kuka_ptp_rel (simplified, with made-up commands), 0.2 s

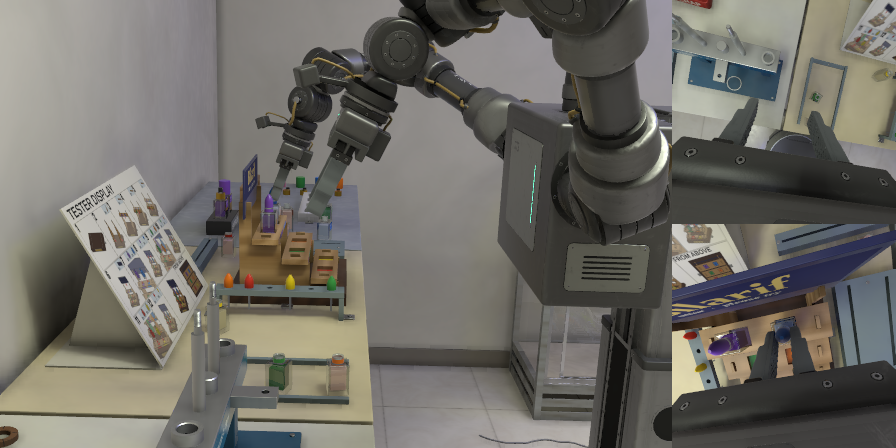R joints 128 50 -124 104 -67 6 -38, 575 -391 200, 35 0 -94, 1 -100 0, 16. L joints 155 42 -123 130 -68 20 -7, 454 292 333, 43 0 -90, 0 -100 1, 62. Torso joints 714. Base. Camera 416 1228 529, 2 -97 -24, -100 -2 2

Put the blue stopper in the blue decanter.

R: PTP_REL {A1 1.32, A2 0.02, A3 0.52, A4 0.21, A5 -1.19, A6 1.02, A7 0.14}
R: GRIP(32.5)
L: PTP_REL {A1 0.45, A2 0.41, A3 0.07, A4 0.54, A5 -0.12, A6 0.11, A7 0.18}
